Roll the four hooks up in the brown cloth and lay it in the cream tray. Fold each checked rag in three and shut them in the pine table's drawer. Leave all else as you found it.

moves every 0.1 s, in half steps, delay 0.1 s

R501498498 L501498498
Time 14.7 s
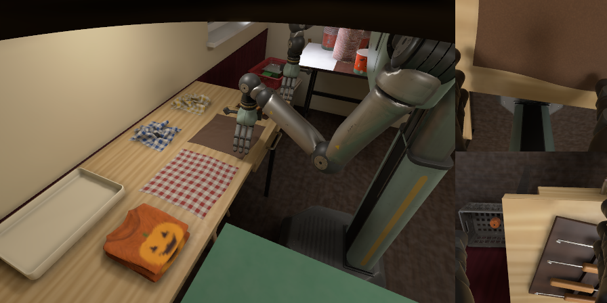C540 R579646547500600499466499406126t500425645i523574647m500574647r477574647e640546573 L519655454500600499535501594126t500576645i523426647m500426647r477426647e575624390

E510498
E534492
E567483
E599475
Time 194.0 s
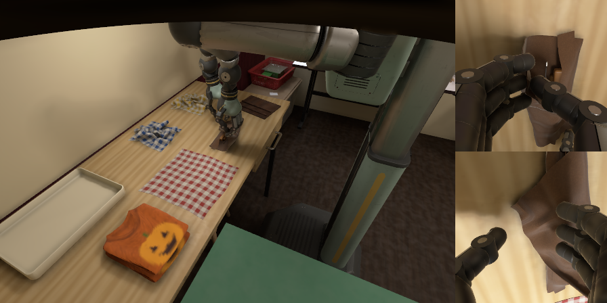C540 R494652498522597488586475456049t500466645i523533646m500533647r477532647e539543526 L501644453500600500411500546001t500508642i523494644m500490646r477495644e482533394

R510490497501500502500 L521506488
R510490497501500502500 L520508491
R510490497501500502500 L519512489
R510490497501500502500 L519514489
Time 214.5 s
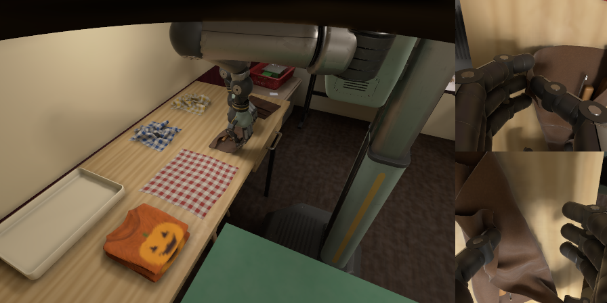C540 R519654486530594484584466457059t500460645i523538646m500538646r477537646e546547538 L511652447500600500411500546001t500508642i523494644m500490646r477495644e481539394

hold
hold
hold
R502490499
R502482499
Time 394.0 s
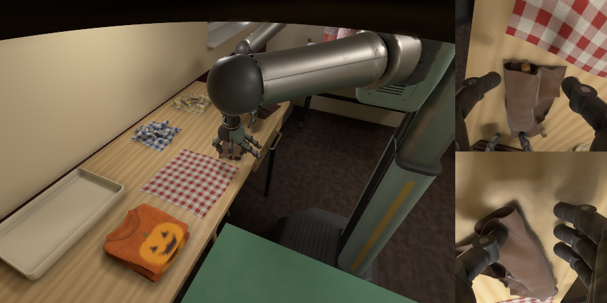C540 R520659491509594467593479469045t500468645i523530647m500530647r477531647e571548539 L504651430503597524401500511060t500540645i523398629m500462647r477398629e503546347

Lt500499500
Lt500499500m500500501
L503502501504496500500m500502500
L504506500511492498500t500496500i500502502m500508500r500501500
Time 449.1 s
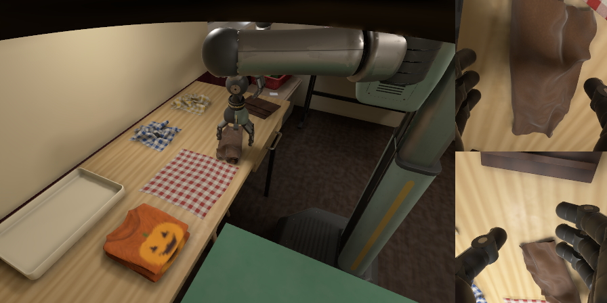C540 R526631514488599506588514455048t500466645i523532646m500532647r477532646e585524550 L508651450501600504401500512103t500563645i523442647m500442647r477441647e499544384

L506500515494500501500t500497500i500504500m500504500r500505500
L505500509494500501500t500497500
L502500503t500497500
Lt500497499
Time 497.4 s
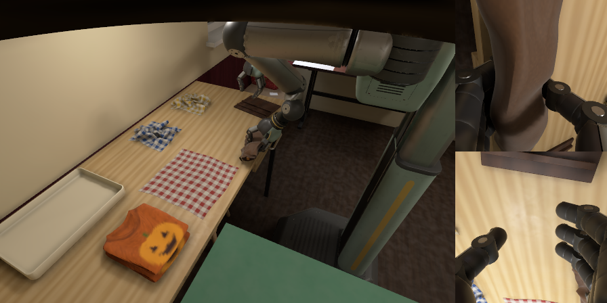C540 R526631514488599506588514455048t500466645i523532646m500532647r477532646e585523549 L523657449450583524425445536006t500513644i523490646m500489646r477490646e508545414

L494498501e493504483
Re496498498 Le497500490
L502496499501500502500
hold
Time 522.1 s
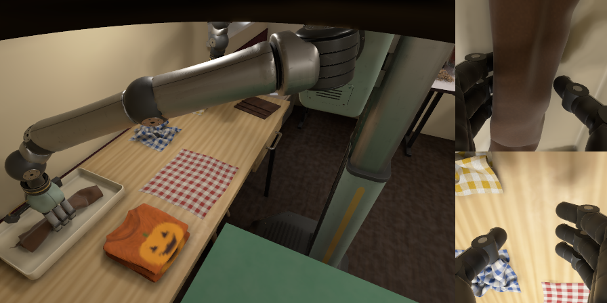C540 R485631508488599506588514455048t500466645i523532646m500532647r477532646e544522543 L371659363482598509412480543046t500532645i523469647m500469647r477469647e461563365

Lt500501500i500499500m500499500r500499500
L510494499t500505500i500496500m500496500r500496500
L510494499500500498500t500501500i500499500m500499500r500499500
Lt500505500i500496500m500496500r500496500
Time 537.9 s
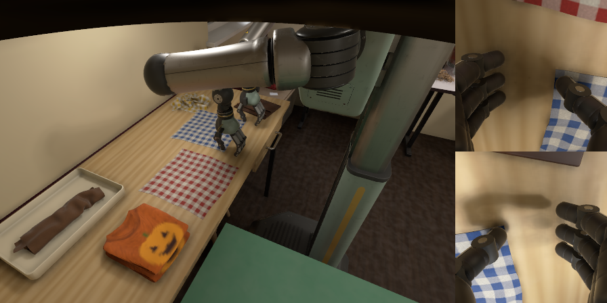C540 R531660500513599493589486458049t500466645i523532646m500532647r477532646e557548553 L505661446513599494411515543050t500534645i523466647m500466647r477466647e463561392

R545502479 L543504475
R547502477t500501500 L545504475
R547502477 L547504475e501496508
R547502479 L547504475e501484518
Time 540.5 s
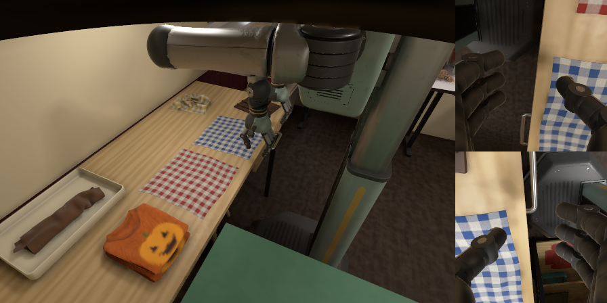C540 R555649490507600496590492457049t500466645i523532646m500532647r477532646e573558558 L528647433505600498410505543051t500535645i523466647m500466647r477466647e465545404

L500498496
R500500496
hold
hold
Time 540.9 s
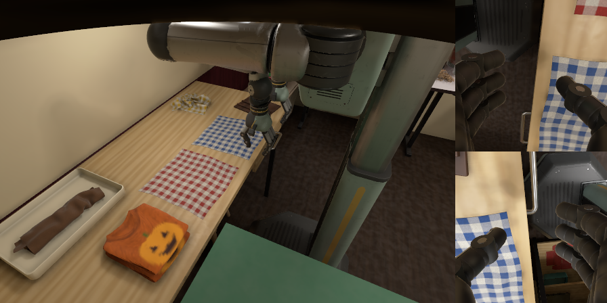C540 R555649490507600497590493457049t500466645i523532646m500532647r477532646e572559557 L527647432505600498410505543051t500535645i523466647m500466647r477466647e465544404

hold
R500498496 L500500498
hold
hold
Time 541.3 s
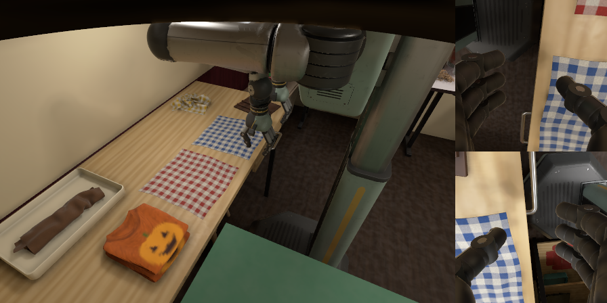C540 R555649490507600497590493457049t500466645i523532646m500532647r477532646e572559557 L528647432505600498410505543051t500535645i523466647m500466647r477466647e465544404

hold
R502500498 L502500498
E496500
E481501
E457502
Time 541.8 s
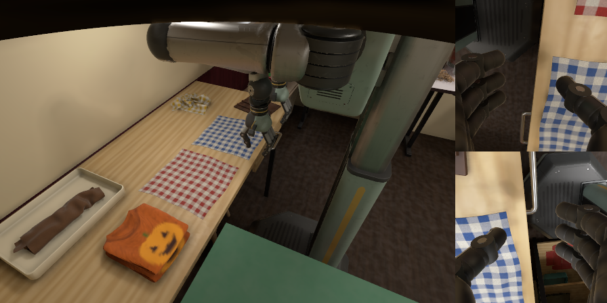C540 R555649490507600497590493457049t500466645i523532646m500532647r477532646e572559557 L527647432505600498410505543051t500535645i523466647m500466647r477466647e465545404

E428504
E400505
E375506
E354507
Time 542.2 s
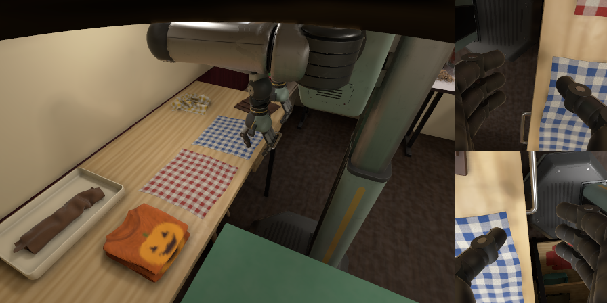C540 R555649490507600497590493457049t500466645i523532646m500532647r477532646e572559557 L527647432505600498410505543051t500535645i523466647m500466647r477466647e465545404

E341507
E334507
E333508
E338508
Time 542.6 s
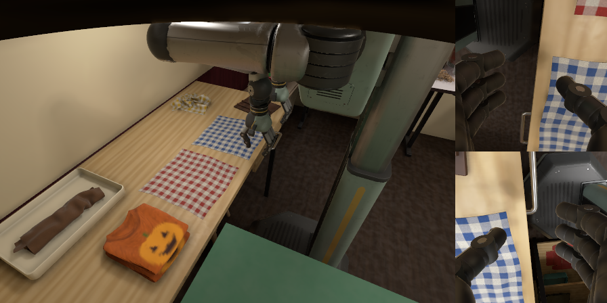C540 R555649490507600497590493457049t500466645i523532646m500532647r477532646e572559557 L527647432505600498410505543051t500535645i523466647m500466647r477466647e465545404

E352507
E371506
E394505
E422503
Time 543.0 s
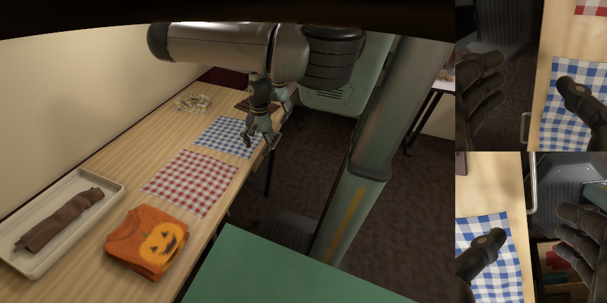C540 R555649490507600497590493457049t500466645i523532646m500532647r477532646e572559557 L527647432505600498410505543051t500535645i523466647m500466647r477466647e465545404

E452502
hold
hold
hold
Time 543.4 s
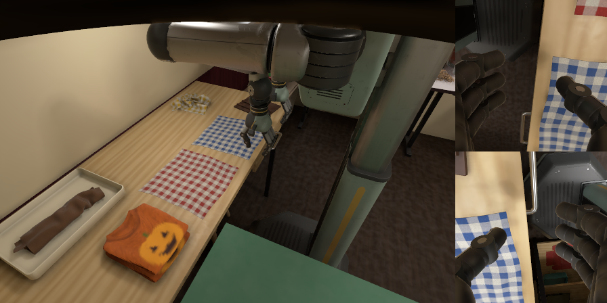C540 R555649490507600497590493457049t500466645i523532646m500532647r477532646e572559557 L527647432505600498410505543051t500535645i523466647m500466647r477466647e465545404

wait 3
E501500
E511500
E533501
E563502
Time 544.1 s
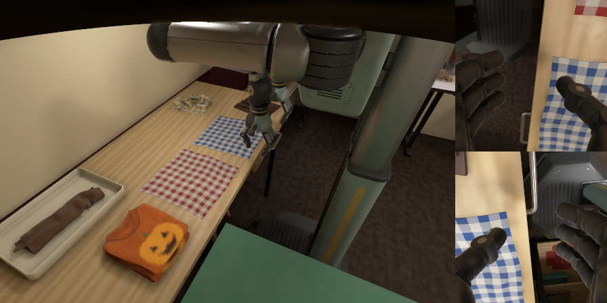C540 R555649490507600497590493457049t500466645i523532646m500532647r477532646e572559557 L527647432505600498410505543051t500535645i523466647m500466647r477466647e465545404

E594504
E621505
E641505
E652505
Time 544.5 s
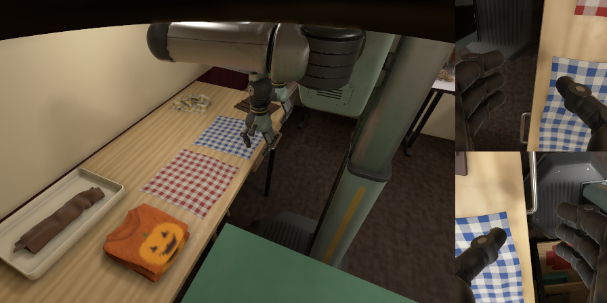C540 R555649490507600497590493457049t500466645i523532646m500532647r477532646e572559557 L527647432505600498410505543051t500535645i523466647m500466647r477466647e465545404

E656505
E650506
E632505
E608504
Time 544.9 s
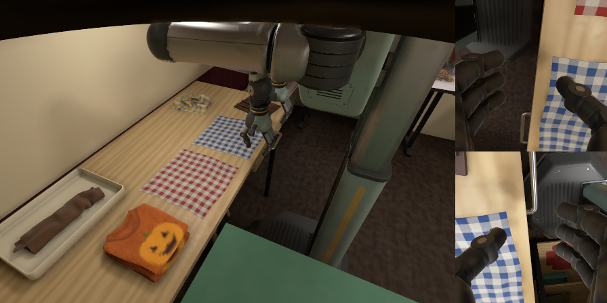C540 R555649490507600497590493457049t500466645i523532646m500532647r477532646e572559557 L527647432505600498410505543051t500535645i523466647m500466647r477466647e465545404

E578503
E545502
hold
hold
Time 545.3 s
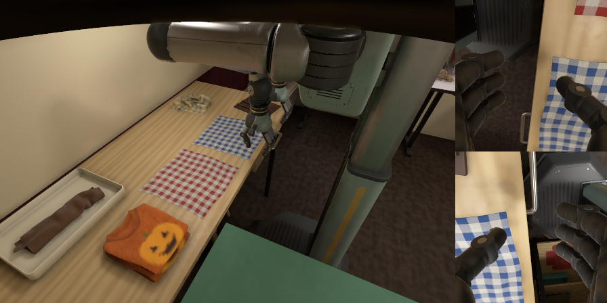C540 R555649490507600497590493457049t500466645i523532646m500532647r477532646e572559557 L527647432505600498410505543051t500535645i523466647m500466647r477466647e465545404

hold
hold
hold
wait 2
B495497500
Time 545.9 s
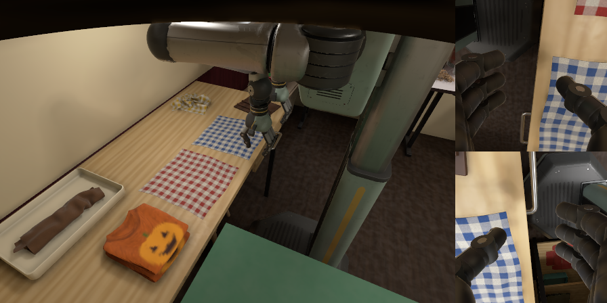C540 R555649490507600497590493457049t500466645i523532646m500532647r477532646e572559557 L527647432505600498410505543051t500535645i523466647m500466647r477466647e465545404

B486492500
B476486500
B467481499
B459476499
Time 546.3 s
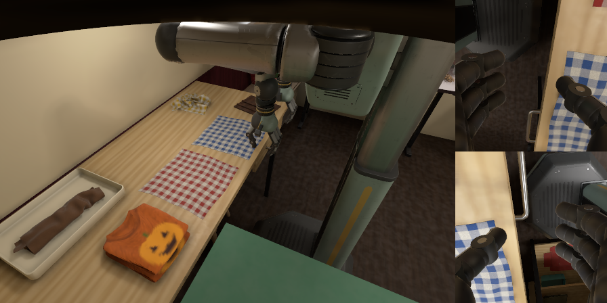C540 R565649491507600497590492456049t500466645i523532646m500532647r477532646e583559558 L538647433505600498410506543051t500535645i523466647m500466647r477466647e476545406

B454473499
B449470499
B445468500
B442466500
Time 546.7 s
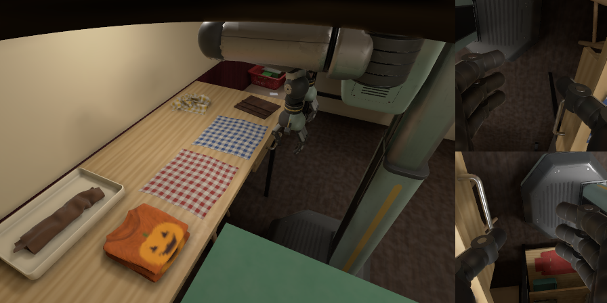C540 R588649493507600497590493456049t500466645i523532646m500532647r477532646e602559560 L560647435505600498410506544051t500535645i523466647m500466647r477466647e494545407

B443466499
B444468499
B447470499
B453472499
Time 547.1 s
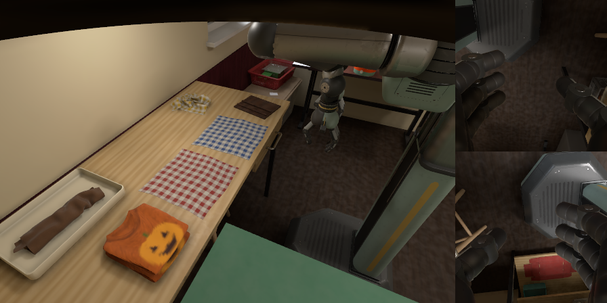C540 R621649495506600497590493456049t500466645i523532646m500532647r477532646e638559563 L593647438505600498410505544051t500535645i523466647m500466647r477466647e530545410

B458475499
B465480500
B472484500
B482489500
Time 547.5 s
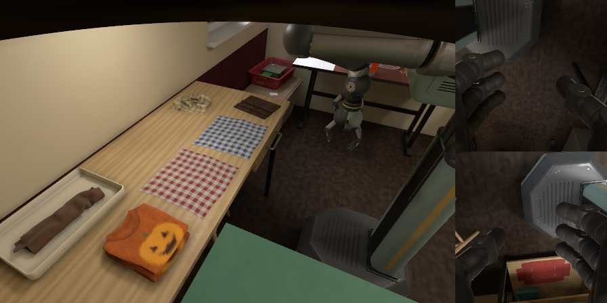C540 R639649497506600497589493456049t500466645i523532646m500532647r477532646e656559564 L611647439505600498410505544051t500535645i523466647m500466647r477466647e548545411

B491495499
hold
hold
hold
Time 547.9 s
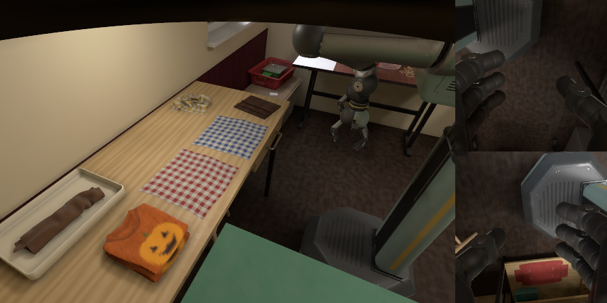C540 R641649497507600497589493456049t500466645i523532646m500532647r477532646e659559564 L613647439505600498410505544051t500535645i523466647m500466647r477466647e551545411

hold
hold
hold
hold
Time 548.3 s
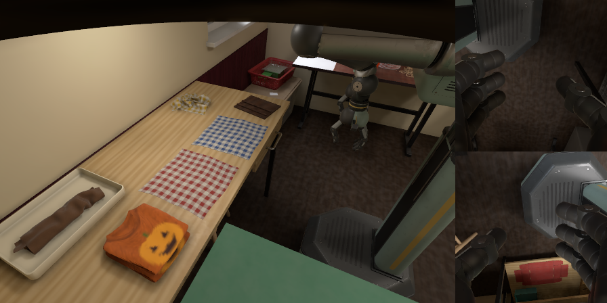C540 R641649497506600497589493456049t500466645i523532646m500532647r477532646e659559564 L613647440505600498410505544051t500535645i523466647m500466647r477466647e551545412

hold
R486506496505500509500e502528495 L477496496
R474512494510500517500t500501500i500499500m500499500r500499500e498550488 L454494496501500502500
R463514491511500524500t500503500m500498500r500498500e478532485 L438492495502500503500
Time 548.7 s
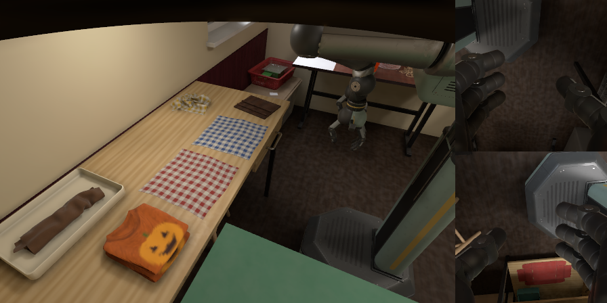C540 R639650497502600499590497456049t500466645i523532646m500532647r477532646e659561564 L610646439505600498410505544051t500535645i523466647m500466647r477466647e550544410

R456518490511498524500t500501500m500499500r500499500e459508484 L428490494
R450522493513498523500t500502500m500499500r500499500e444498481 L418490493501500502500
R446522493513500523500t500505499i500497500m500497500r500497500e435492477 L412488494502498503500
R446522493511500524500t500500501i500501500m500499500r500500501e435486474 L412490494
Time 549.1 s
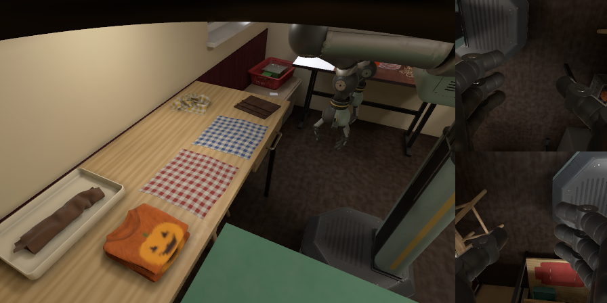C540 R628655496485599507589517457046t500467645i523531646m500531647r477531647e651565560 L593645439503600499410503544051t500535645i523466647m500466647r477466647e545539397

R446524493511500524500t500503500i500498500m500498500r500498500e445500471 L410490495501500502500
R443526493511500524500t500500501e458518470 L409490498501500502500
R443526493510498522500t500502499r500498499 L409490500500500504500
R448524492512498521500t500506499i500497500m500497500r500496500 L414492502
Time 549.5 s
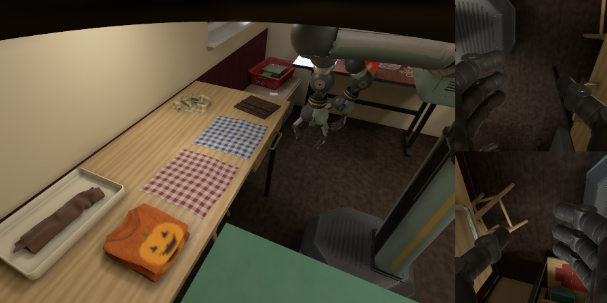C540 R615661495469594515584535459042t500469645i523530646m500529647r477529647e638566553 L573643438502600500410502543051t500535645i523466647m500466647r477466647e544535383

R448524492513500523500t500501500m500498500r500498500 L421494505502500503500
R450522491510500522500t500502500i500499500 L424498508
R452522492508500518500t500499500i500499500 L425498509
R450524493508500518500 L426498511e501494506
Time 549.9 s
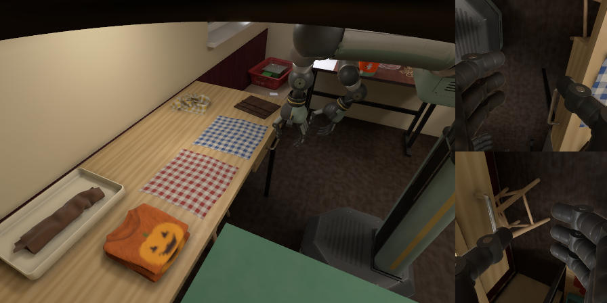C540 R603666494455586522578551462038t500472645i523528646m500527647r477527647e633572547 L555642439500600500410500544051t500535645i523466647m500466647r477466647e543533377

R448524492508500518500t500500501i500499500m500499500r500499500 L423500513
R445522492508498518500t500502500 L421500514
R447524491507498517500t500506499i500498500m500497500r500497500 L425500514
R447524491508500518500t500501500i500500501m500499500r500499500 L425500514
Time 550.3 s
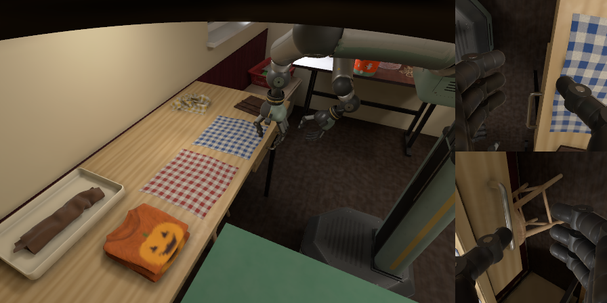C540 R589673492442577528569564467036t500473645i523527646m500526646r477526647e622571538 L536642443500600500410500543051t500535645i523466647m500466647r477466647e543533379

R450524491508500518500t500503499i500498500m500498500r500498500 L428500515
R451522490508500518500t500499500m500499500r500499500 L431500515
R452522492507500517500 L435500515498500501500
R457520492509500516500t500499501 L441500512
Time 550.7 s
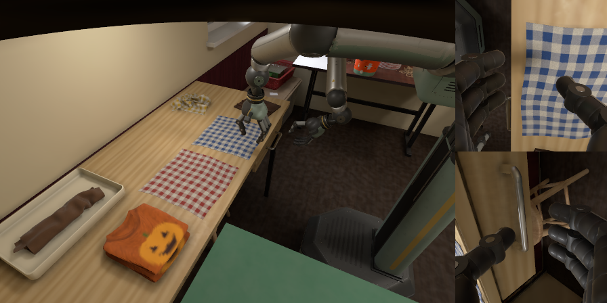C540 R578679491433567533560574471033t500474644i523525646m500525646r477525646e614573526 L520643446501600500410501544051t500535645i523466647m500466647r477466647e544534386

R459518493510498517500t500500501i500499500 L445500512
R468516495507498517500t500502500m500499500r500499500 L453500510
R472512495507500517500t500501500 L461498508
R486506496i500499500 L480498504
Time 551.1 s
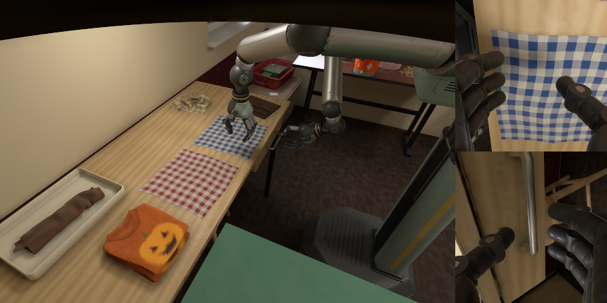C540 R569682490425556536550583476032t500475645i523525646m500524646r477524646e610577516 L509643448501600500410501544051t500535645i523466647m500466647r477466647e545536393

hold
L502496499
L502496499
hold
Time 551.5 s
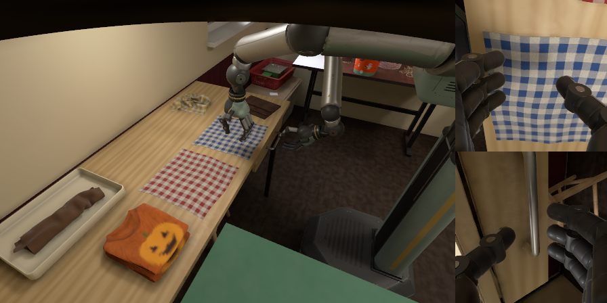C540 R569683490425555537549584476031t500475645i523524646m500524646r477524646e610578515 L508643448500600500410500544051t500535645i523466647m500466647r477466647e545536393

hold
R501500502501500502500
hold
R503498501
hold
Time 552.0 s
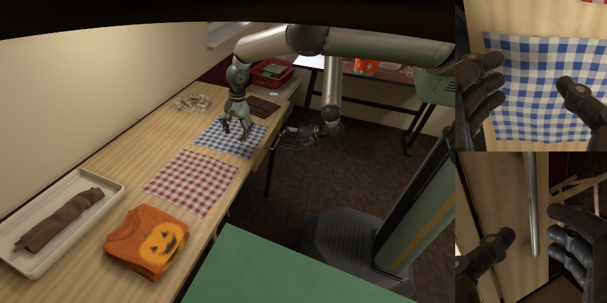C540 R569683490424554537549584477031t500475645i523524646m500524646r477524646e610578515 L508643448500600500410500543051t500535645i523466647m500466647r477466647e545536393

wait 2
R495504503i500499500
R488508507t500501500m500499500r500499500
R485512506t500502500e497496499
R484516509t500501500e514506524
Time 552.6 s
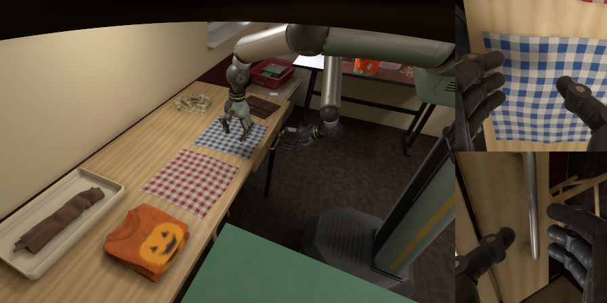C540 R567684491424554537549584477031t500475645i523523646m500523646r477523646e610578514 L508643448500600500410500543051t500535645i523466647m500466647r477466647e545536393

R483516511t500502500e528516537 Le502498508
R482514512t500507498i500497499m500497499r500497499e525518529
R485512510t500501500i500498500m500498500r500498500
R488512507t500504499i500498500m500498500r500498500
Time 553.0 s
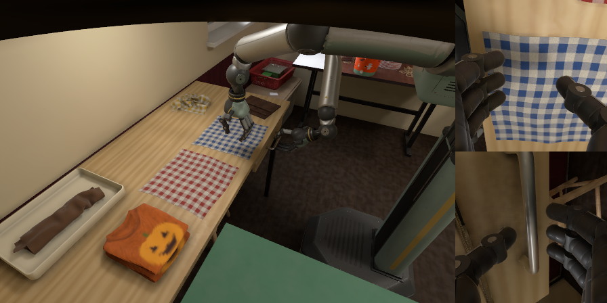C540 R563687493425554537549584476028t500477645i523523646m500523646r477522646e614581520 L508643448500600500410500544051t500535645i523466647m500466647r477466647e545536393

R492506502t500498501i500501501m500501501r500501501
Ri500500501m500500501r500500501
hold
Rt500500501i500499500m500499500r500498500
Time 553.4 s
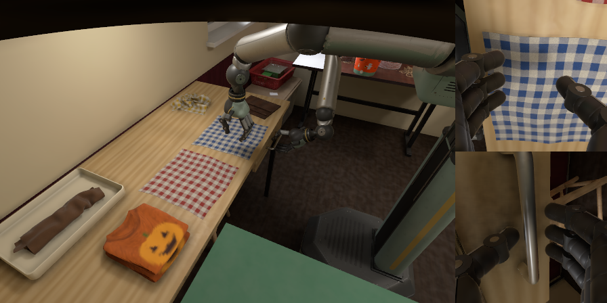C540 R561689494424554537549584477026t500479644i523522647m500522647r477522647e614582519 L508643448500600500410500543051t500535645i523466647m500466647r477466647e545536393

Rr500499499
Rt500505499i500497499m500496499r500496499
Rt500502500i500498500m500498500r500498500
Rt500503499m500499500r500499500
Rt500509497i500495499m500496499r500496499
Rt500502500i500498500m500497500r500498500
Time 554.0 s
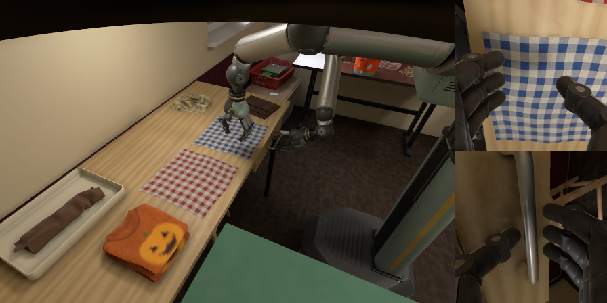C540 R561689494424554537549584477021t500481645i523520647m500519647r477519646e614581519 L508643448500600500410500543051t500535645i523466647m500466647r477466647e545536393

Rm500498500r500499500
Rt500503500i500498500m500498500r500498500
Rt500499501i500499500m500499500r500500501
Rt500500501r500500501
Rt500507498i500496499m500496499r500496499
Rt500500501i500499500m500499500r500499499
Rt500503500i500496500m500497500r500495499
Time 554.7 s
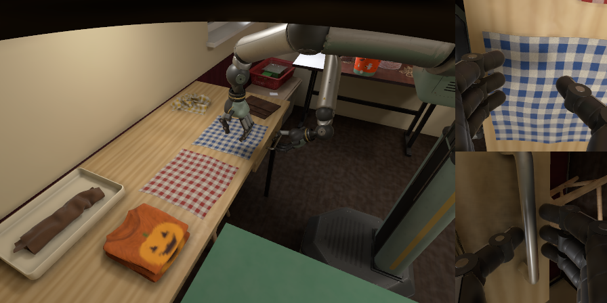C540 R561689494424554537549584477013t500485645i523516646m500515646r477516647e614581519 L508643448500600500410500543051t500535645i523466647m500466647r477466647e545536393

Ri500501500m500501500r500500501
Rt500508497i500496499m500496499r500496499
Rt500516492i500492497m500492497r500492497
Rt500499500i500498500m500498500r500498500
Rt500502499i500501500m500501500
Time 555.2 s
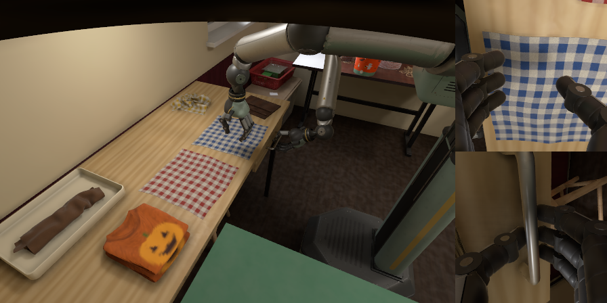C540 R560689494424554537549584477001t500491643i523510645m500510645r477509645e614581519 L508643448500600500410500543051t500535645i523466647m500466647r477466647e545536393

Rt500505498i500501500m500501500r500499500
Rt500513494i500496498m500496498r500495498
Rt500517491i500493497m500493497r500492496
hold
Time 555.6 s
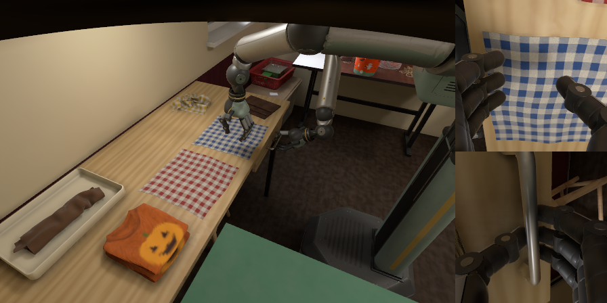C540 R560689494424554537549584477001t500491643i523510645m500510645r477509645e614581519 L508643448500600500410500543051t500535645i523466647m500466647r477466647e545536393

Rt500515492i500494498m500494498r500494497
Rt500511495
Rr500496499
Rm500493498
Rt500511494i500497499r500496499
Ri500496499r500496499
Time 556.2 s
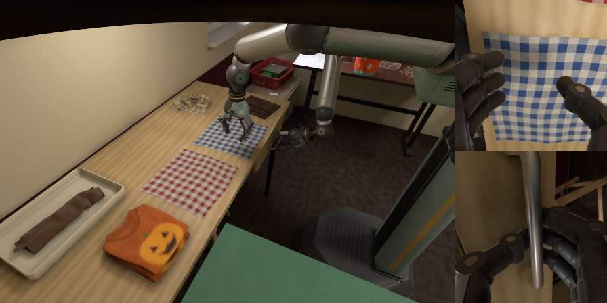C540 R560689494424554537549584477000t500496641i523505643m500509645r477504644e614581519 L508643448500600500410500543051t500535645i523466647m500466647r477466647e545536393

Rt500512494m500492497
hold
Rr500496498e508506507
R505500497499500498500i500496499m500491497e517514514
Rt500513493e521518518
R506500499r500496499e522520515
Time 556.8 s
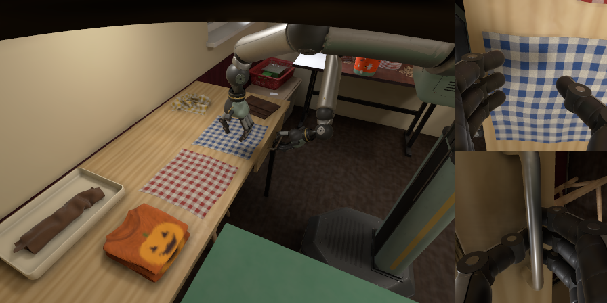C540 R560689494425555537549584476000t500497641i523504643m500510645r477503643e616583521 L508643448500600500410500543051t500535645i523466647m500466647r477466647e545536393

Re526524513
Rm500490496e527526512
R506500499i500497499e528528510
R507500496t500513493e530530509
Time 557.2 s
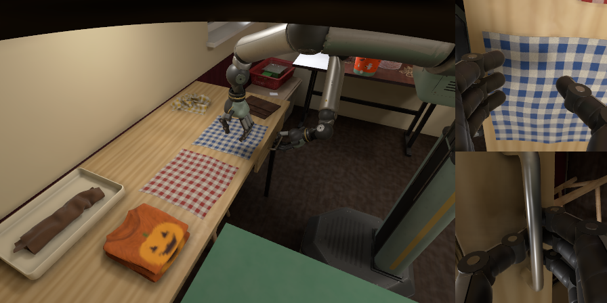C540 R560689494425555537549584476000t500498641i523503643m500510646r477502643e623588525 L508643448500600500410500543051t500535645i523466647m500466647r477466647e545536393

Rm500489496e533532509
R505500497500500500500e536534507
R505500497e539534504
Re540536503
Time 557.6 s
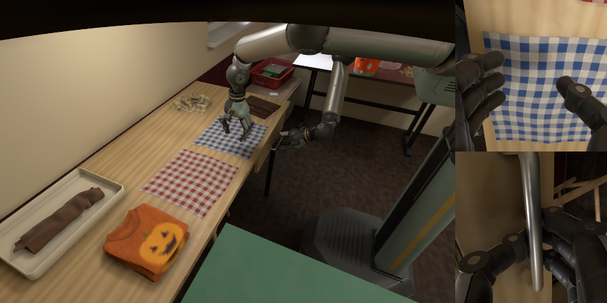C540 R560689494425555537549584476000t500498641i523502643m500510646r477501643e628594526 L508643448500600500410500543051t500535645i523466647m500466647r477466647e545536393

R507500496t500513493i500498499e544538501
Rm500488496e547540499
Rr500498500e550540495
R505502497e552540492
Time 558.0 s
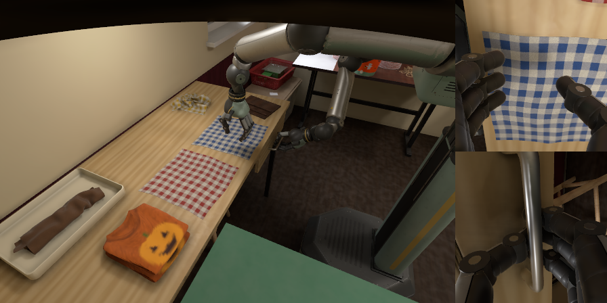C540 R560689494425555537549584476000t500499642i523501643m500511646r477501643e637601527 L508643448500600500410500543051t500535645i523466647m500466647r477466647e545536393

R507502496500500500500i500498499e553538489
R507500496t500514492m500487495r500498499e554536486
Rr500497498e557538482
R507500496e555536479
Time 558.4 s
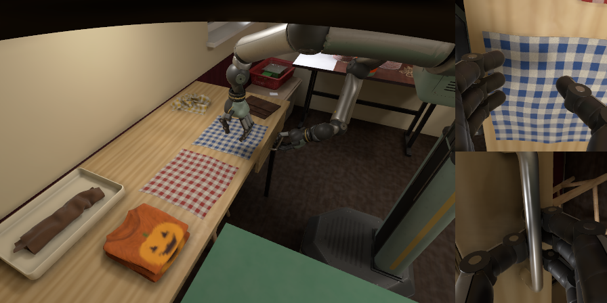C540 R560689494425555537549584476000t500499642i523501643m500511647r477499643e651611524 L508643448500600500410500543051t500535645i523466647m500466647r477466647e545536394

R507502496i500498500e554536474
R506502494500498500500r500498499e555534472
Re553532468
Re550530463
